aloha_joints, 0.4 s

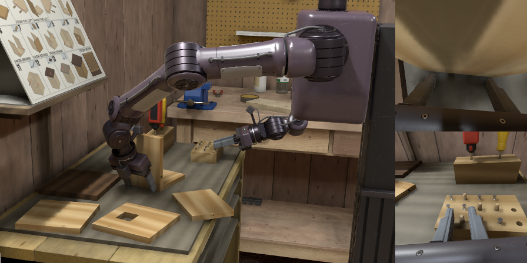R joints 24 82 -104 116 63 -10 -122, 399 -326 71, 94 15 -31, 15 -99 0, 22. L joints 86 13 -125 58 -37 39 42, 563 24 28, -16 -47 -87, -95 30 0, 80. Torso joints 778. Base. Camera 81 1446 595, 21 -94 -26, -98 -22 2
[1.500, 0.231, -2.178, 1.010, -0.641, 0.675, 0.729, 0.72, 0.418, 1.424, -1.813, 2.022, 1.094, -0.168, -2.124, 0.20, 0.778, 0.000, 0.000, 0.000]

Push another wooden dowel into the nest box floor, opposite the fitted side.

[1.500, 0.231, -2.178, 1.010, -0.641, 0.675, 0.729, 0.72, 0.412, 1.410, -1.814, 2.006, 1.104, -0.165, -2.125, 0.03, 0.777, 0.000, 0.000, 0.000]
